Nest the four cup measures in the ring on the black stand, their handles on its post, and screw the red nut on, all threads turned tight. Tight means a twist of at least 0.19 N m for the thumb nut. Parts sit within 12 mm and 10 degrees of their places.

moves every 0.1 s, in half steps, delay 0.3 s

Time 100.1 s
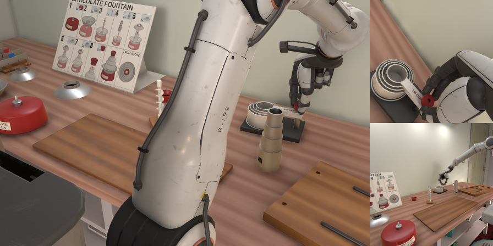C530 R579615474499600503514497599020t521544676i534586678m508586677r486561579l469559572e519518365

R498496499499536497500
R498496499499532497500
R498496499501532498500
R498494499501532498500
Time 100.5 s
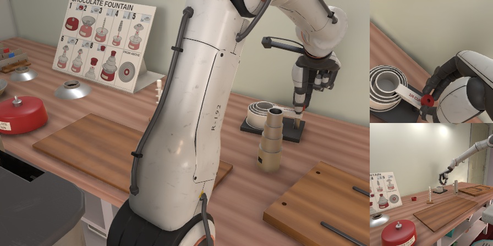C530 R579615474500600503542497591020t522544676i534586678m508586677r486561579l469559572e513515362

R498494499498532499500
R498496499498534499500
R498496499501538498500
R498496499501544498500
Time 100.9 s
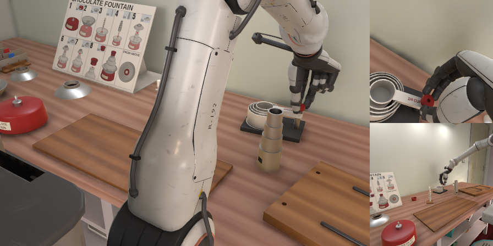C530 R579615474501600503563497578020t522544676i534586678m508586677r486561579l469559572e510515362

R497496501498552499500
R499496502498564499500
R500496500499574497500
R500494500499580497500
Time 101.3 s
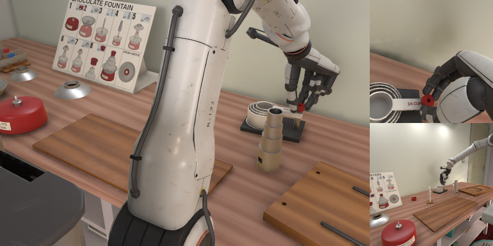C530 R579615474501600502583498555020t522544676i534586678m508586677r486561579l469559572e509515364

R500494500499584497500
R500494500496582498500
R502494501496580498500t500510498i499495499m500494498
R502496501498576499500t500503499i500498499m500498499
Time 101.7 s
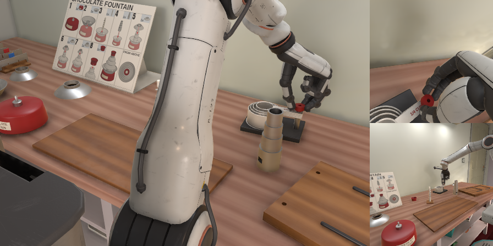C530 R579615474502600501600498503021t522544676i534586678m508586677r486561579l469559572e508519374

R501496498498574499500t500500499i500501500m500501500
R501496498497564501500t501499500i500502500m500502500
R501496498499552502500t501499500i500503500m500502500
R501496498500528500500t501498500i500503500m500502500
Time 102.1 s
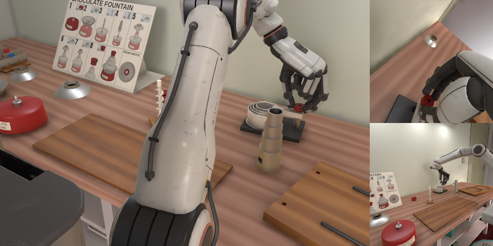C530 R579615474503600499585497447022t521543677i534586678m508586678r486561579l469559572e512531390

Rt501497500i500503500m500503500
hold
Rt500499500i500502500m500503500r500498505l501498504
R501498498500502500500t499501500i500502500m500502500l500498504
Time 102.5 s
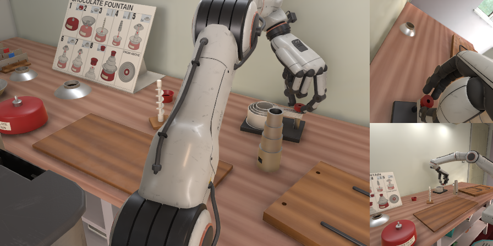C530 R579615474502600498565497424027t522541676i534590678m508589678r486561579l469559572e517543400

Rr500497510l501497508
R501498498499490502500r500499506l500499505
R499500497499470502500r500500505l500500505
R499498497499450502500r500500503l501500502
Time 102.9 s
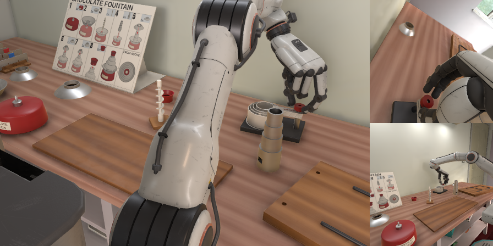C530 R579615474502600498564497423031t522539676i534592678m508592678r486559584l469557576e517544401

R499496497501436503500r500500503l501500502
R499496497502426501500l501500502
R497496496504422502500r500499502l500500502
R496498498503420504500r500499502
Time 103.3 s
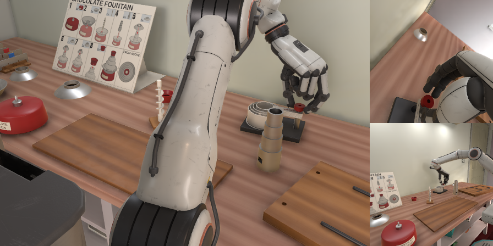C530 R580615474501600497582497443031t521540677i534593678m508593678r486558591l469556582e514538396

R498498499504420502500l500499501
R497498496504420502500l501499501
R497496496504420502500
R499496497504424502500
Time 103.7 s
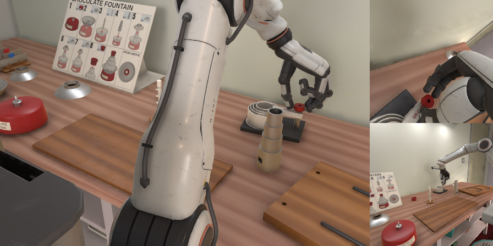C530 R579615474501600498600499499031t521540677i534593678m508593678r486557593l469556584e510523381

R499496497504438502500
R502496496504448500500
R502496496504456500500
R502496496504464502500
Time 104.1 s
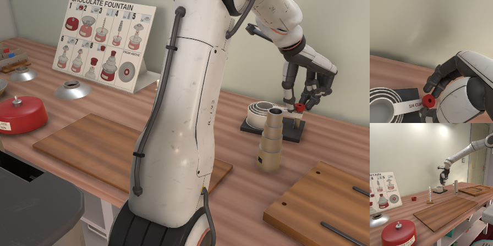C530 R579616474500600498585501553031t521540677i534593678m508593678r486557594l470555585e509517368

R501496498504466502500
R501498498502468501500
R500498496502468501500
R500498496501468503500
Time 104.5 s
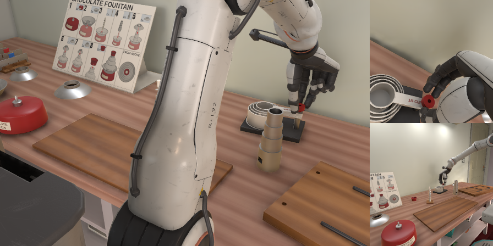C530 R579615474501600499564500577031t521540677i534593678m508593678r486557594l470555585e510515364

R501498498501468503500
R501498498502466501500
R499498497502462501500
R499498497501460503500
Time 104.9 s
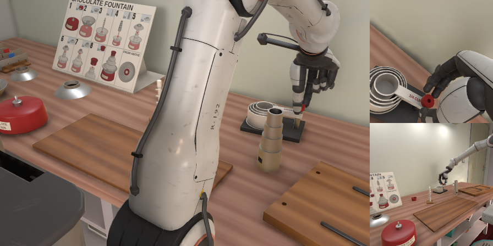C530 R579615474500600499543501590031t521540677i534593678m508593678r486557594l470555585e513515363

R500498500501456503500
R501498498502450501500
R499498497501444503500
R501498498501440503500
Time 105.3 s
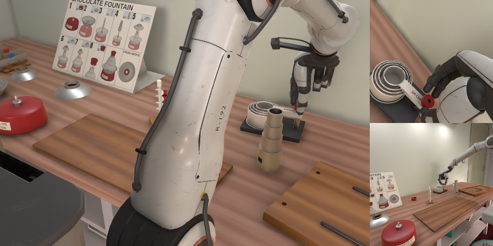C530 R579615474500600499515500599031t521540677i534593678m508593678r486557594l470555585e517517365

R500500500499432502500
R501500498499428502500
R499500497498424504500
R499500497498424504500
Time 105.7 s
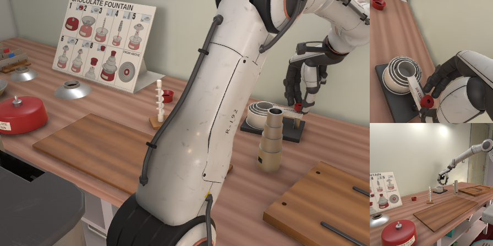C530 R579615474501600500472500596031t521540677i534593678m508593678r486557594l470555585e524522369

R500500500498428504500
R498500499498434504500t500505500i500496500m500495500
R499500497496444503500
R499500497496464503500i500496500m501495500
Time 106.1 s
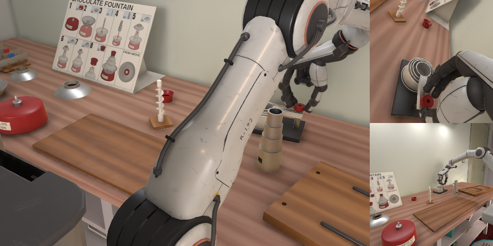C530 R579615474501600501426500567031t521540677i534593678m508593678r486557594l470555585e535534380

Rt500498500i500496500m501495500
R496500498497496501500i499500500m500495500
Rt500506499i499499500m500498499r500500499l500500499
Rt501514497i499497499m499498498r500500496l500500496
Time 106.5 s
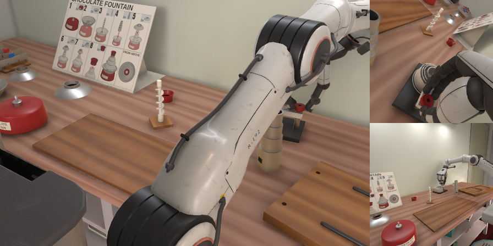C530 R580615474500600501407500537024t522543677i534589678m509588678r486557594l470555585e543549389

R499500497500512500500t500511498i500498499m500500499l501500496
R498498499500528500500m500498499r500500496l501501496
R498498499500546500500t501509498i499497499m500497499r500500496l501501496
R498498499500560500500t502511497i499496499m500495498r500500496
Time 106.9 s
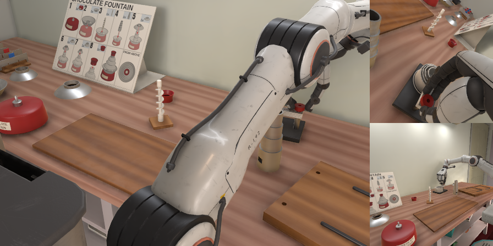C530 R579615474500600500407500537023t522543677i533588678m509586678r486557591l470555582e543551390

R498498499503572499500t502512497i499495499r500501496l501501497
R498498499503578499500t502514497m500494498r499501496l500501497
R497498496504576497500t502515496i499494499r499501496l500501497
R496498498504576497500i499494498r499501496l500501497
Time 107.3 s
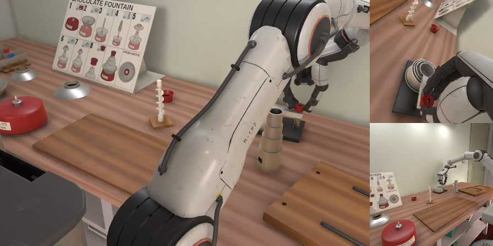C530 R580615474500600499427501568022t521544677i533588678m509587678r486557587l470556578e539540383

R498498499504572497500r500501497l500501497
R498498499502566496500r500502498l500501498
R498498499502560496500
R498498499502554496500r499502499l500501499
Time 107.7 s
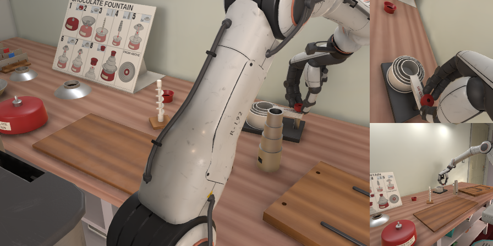C530 R580615474499600499475501597021t521544677i533587678m509586678r486558582l470558574e528525372

R498498499501548498500
R498498499501542498500
R498498499501538498500
R498498499499536497500
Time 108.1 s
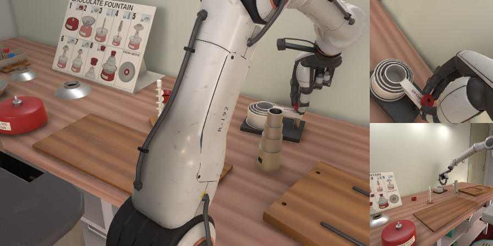C530 R580615474499600500518501598021t521544677i533587677m509586678r486560580l469559572e518518366

R498498499499534497500
R498498499501532498500
R498498499501532498500
R498498499499532497500
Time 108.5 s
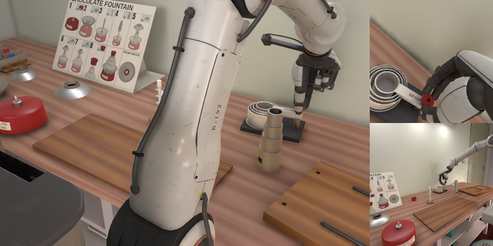C530 R580616474499600500545501589021t521544677i533588677m509586678r485560580l469560572e514516364

R497498501499534497500
R500498500501536498500
R498498499500540500500
R498498499498546499500
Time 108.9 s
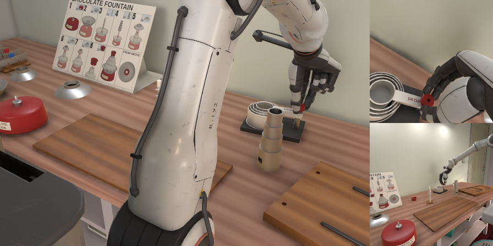C530 R580616474500600500565500576021t521544676i533588677m509587678r485560580l469560572e511515363

R500498500498558499500
R500498500499570497500
R500498500499578497500t504515496m499493497r500501499
R500498500498582499500
